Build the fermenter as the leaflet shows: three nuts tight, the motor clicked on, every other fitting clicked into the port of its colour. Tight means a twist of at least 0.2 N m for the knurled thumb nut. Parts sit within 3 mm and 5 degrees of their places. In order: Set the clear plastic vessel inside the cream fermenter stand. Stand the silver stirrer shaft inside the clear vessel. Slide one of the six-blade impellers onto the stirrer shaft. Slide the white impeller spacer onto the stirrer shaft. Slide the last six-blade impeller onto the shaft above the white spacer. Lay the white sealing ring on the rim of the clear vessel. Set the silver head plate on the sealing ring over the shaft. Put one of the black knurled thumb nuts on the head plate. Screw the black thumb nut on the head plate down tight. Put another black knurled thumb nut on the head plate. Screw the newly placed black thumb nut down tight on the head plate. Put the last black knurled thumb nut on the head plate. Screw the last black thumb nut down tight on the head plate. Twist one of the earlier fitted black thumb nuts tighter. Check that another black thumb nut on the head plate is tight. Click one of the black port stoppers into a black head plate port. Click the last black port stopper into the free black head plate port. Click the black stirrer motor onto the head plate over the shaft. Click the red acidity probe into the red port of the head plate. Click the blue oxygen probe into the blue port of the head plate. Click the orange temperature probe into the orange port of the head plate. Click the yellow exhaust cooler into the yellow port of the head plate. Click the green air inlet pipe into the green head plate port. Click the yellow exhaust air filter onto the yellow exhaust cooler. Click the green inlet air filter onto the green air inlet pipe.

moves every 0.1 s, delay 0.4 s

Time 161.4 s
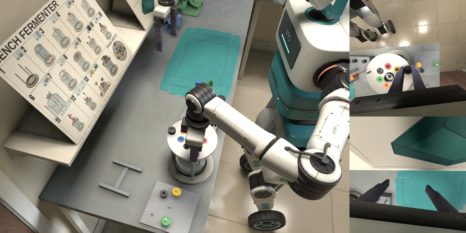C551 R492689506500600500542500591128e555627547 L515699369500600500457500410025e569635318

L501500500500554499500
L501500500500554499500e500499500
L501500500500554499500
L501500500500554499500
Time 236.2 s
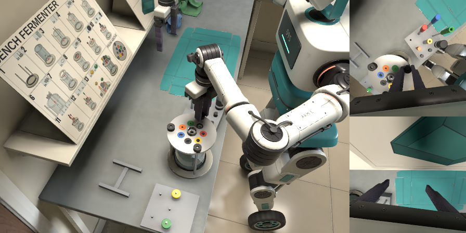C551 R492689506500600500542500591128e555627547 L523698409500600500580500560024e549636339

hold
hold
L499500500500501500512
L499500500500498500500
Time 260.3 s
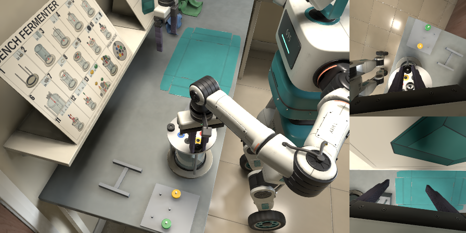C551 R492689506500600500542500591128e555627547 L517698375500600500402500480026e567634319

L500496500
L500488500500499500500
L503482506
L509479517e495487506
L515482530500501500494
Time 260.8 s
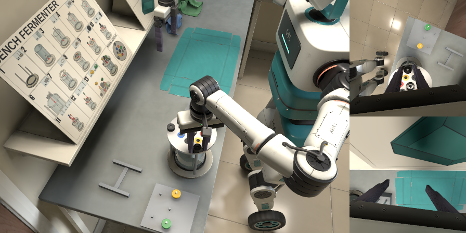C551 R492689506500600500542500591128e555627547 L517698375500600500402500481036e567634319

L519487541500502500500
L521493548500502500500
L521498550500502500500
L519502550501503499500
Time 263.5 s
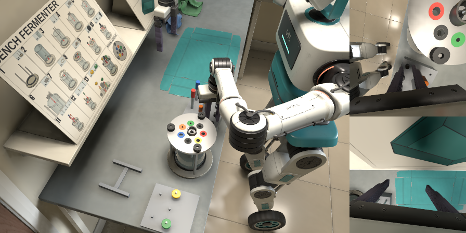C551 R492689506500600500542500591128e555627547 L536724424500600500401500490030e542642351

hold
hold
L500500500500500500478
hold
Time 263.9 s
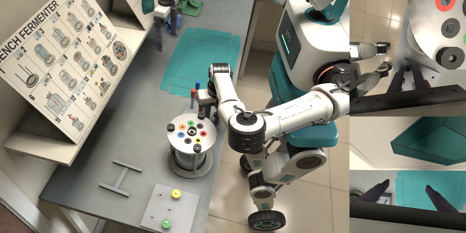C551 R492689506500600500542500591128e555627547 L536728424500600500401500490030e542644351

hold
hold
hold
hold
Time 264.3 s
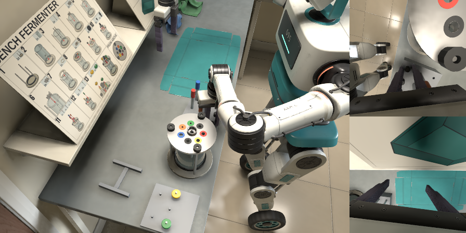C551 R492689506500600500542500591128e555627547 L536729424500600500401500490028e542644351

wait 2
L500491500
L500480500
L502466497
L505455493
L506450486500502499500
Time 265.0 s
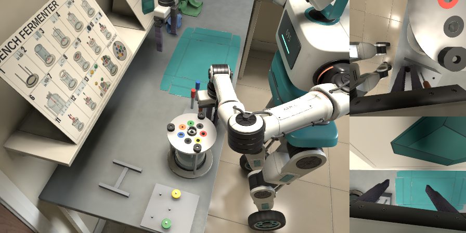C551 R492689506500600500542500591128e555627547 L537729424501600500401500490016e542643351

L506451480500505499500
L499454473500508499500e518477476
L490459469499511500500
L476468468499512500500
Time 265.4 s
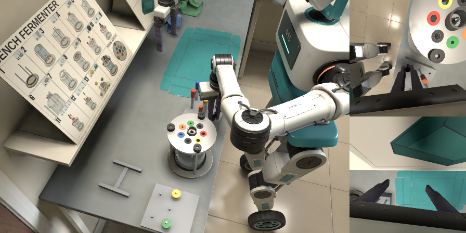C551 R492689506500600500542500591128e555627547 L538712422500600500400500490016e545634346

L467479470499511500500
L466494476500509500500
L472507482500507500500
L483514489499504500500
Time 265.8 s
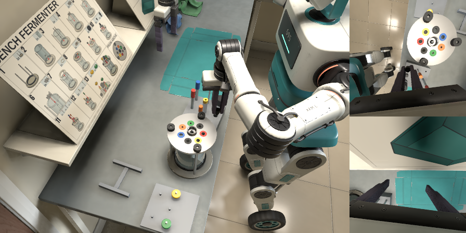C551 R492689506500600500542500591128e555627547 L535693410500600500400500504016e553627335

L492514496
L498508500
L500502501500500501500
hold
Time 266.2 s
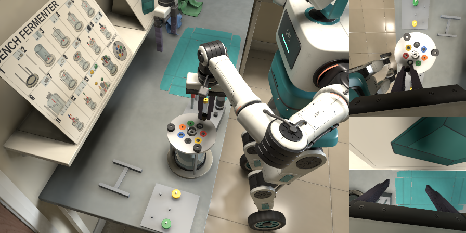C551 R492689506500600500542500591128e555627547 L522691400501600500401501516016e554629333

L500500500
hold
hold
hold
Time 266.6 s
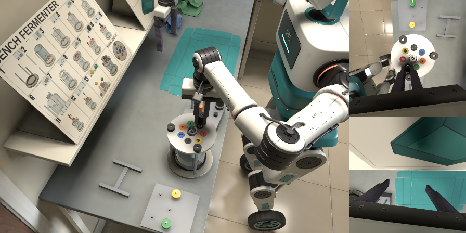C551 R492689506500600500542500591128e555627547 L521694400500600500401500517016e554630333

L500502500501500500500
L500503499502500500500
L500505499
L500506500
L500506501
L500505501
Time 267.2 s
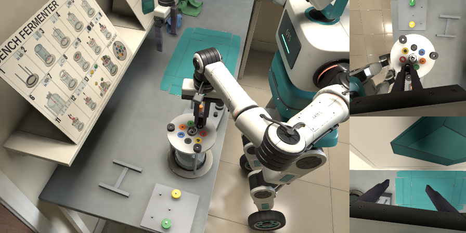C551 R492689506500600500542500591128e555627547 L521695400500600501401500517016e555631332

L500504500
hold
hold
hold
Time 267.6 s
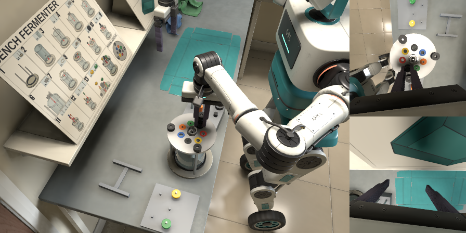C551 R492689506500600500542500591128e555627547 L521698400500600501401500517016e555632332

L500503500
L500507500
L500508500
L500509499
L500513499
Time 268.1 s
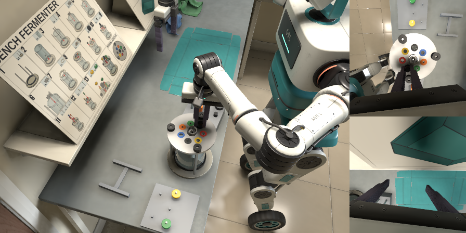C551 R492689506500600500542500591128e555627547 L521698400500600501401500517016e555632332

L500515499
hold
hold
L500511499
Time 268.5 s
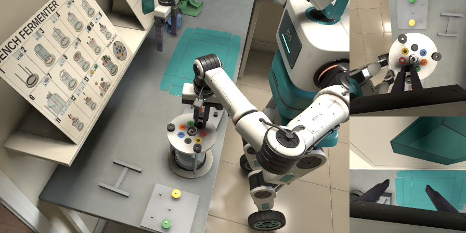C551 R493689506500600500542500591128e555627547 L521699400500600501401499517016e555633332

L500506499
L500502499
L500498499
L500497499
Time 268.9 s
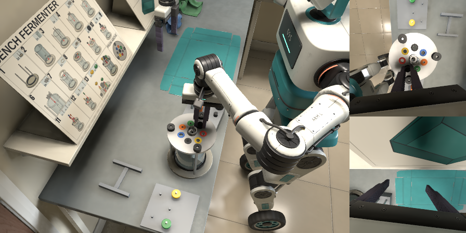C551 R493689506500600500542500591128e555627547 L521699400500600502401499517016e555633332

Le500495501
hold
hold
L500500500500500500500
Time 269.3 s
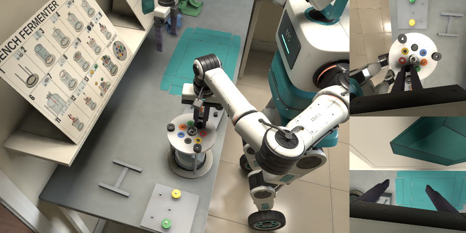C551 R492689506500600500542500591128e555627547 L521699400500600502401500517016e555633331

hold
hold
hold
L500500500500500500511
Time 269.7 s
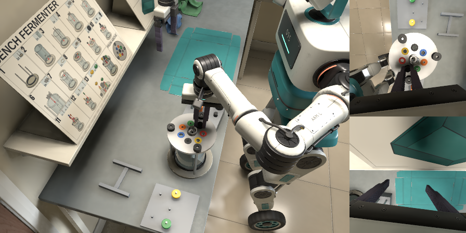C551 R492689506500600500542500591128e555627547 L521699400500600502401500517016e555632331

hold
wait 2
L500499500
L501493500
L501486500
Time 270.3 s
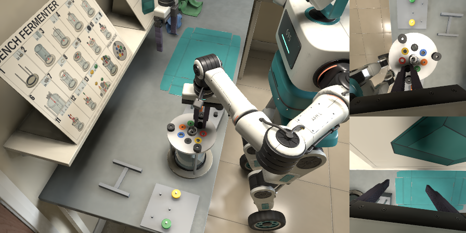C551 R492689506500600500542500591128e555627547 L521699400500600502401499517025e555632331

L505480504
L511477509500500499503
L521486520500502499500
L530499529500505500500
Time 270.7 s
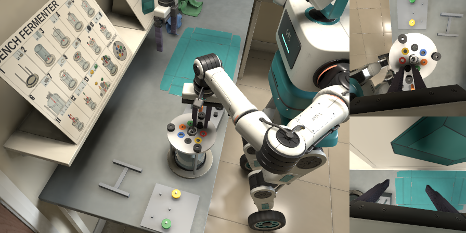C551 R492689506500600500542500591128e555627547 L521697400500600502401500517027e555631331

L531509536500507500500
L528516540499509500500
L522522542499510500500e477503538
L516526543500510500500e479504539
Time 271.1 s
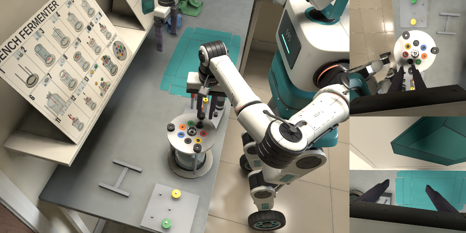C551 R492689506500600500542500591128e555627547 L528690406500600502402500519027e553628335

L510533537500509500500e482512536
L506540529500507500500
L503541519501504500500
L501538510501502500500
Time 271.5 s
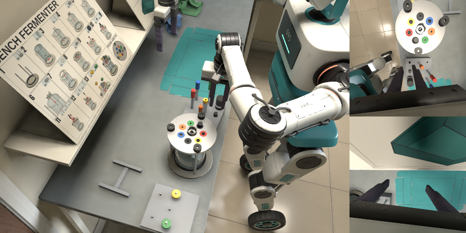C551 R492689506500600500542500591128e555627547 L540698424500600500405500533030e543629351

L500528504
L500518502
L500509501
L500503500
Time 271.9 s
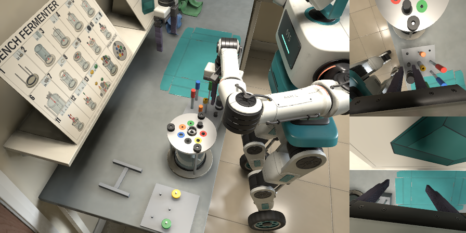C551 R492689506500600500542500591128e555627547 L542715435500600500409500541030e539638361

hold
hold
hold
hold
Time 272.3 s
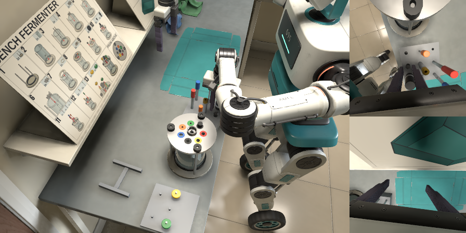C551 R492689506500600500542500591128e555627547 L542722436500600500409500541030e538641362

hold
L499506500
L498513500
L499514500
L500512500
L500509500
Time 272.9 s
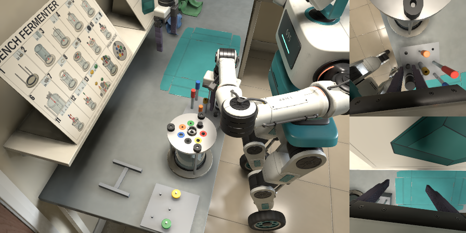C551 R492689506500600500542500591128e555627547 L542723436500600500409500541030e538641362

L500506501
hold
L500501500
L500500499500500500477
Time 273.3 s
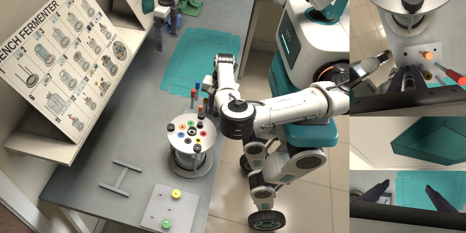C551 R492689506500600500542500591128e555627547 L542728436500600500409500541030e538644362

hold
L500500500
hold
hold
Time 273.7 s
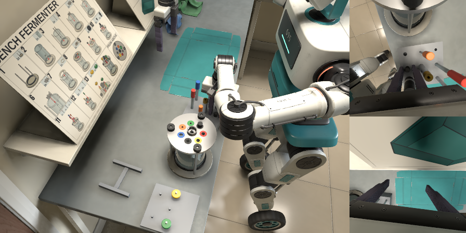C551 R492689506500600500542500591128e555627547 L542729436500600500409500541030e538645362

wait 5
L500500501
hold
hold
L500493501
L500483500
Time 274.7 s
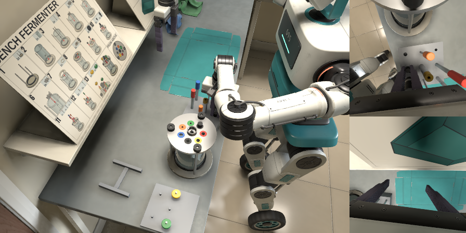C551 R492689506500600500542500591128e555627547 L542729436500600500409500541016e538645363

L499469499
L498459497
L497454492
L495453486e507473486
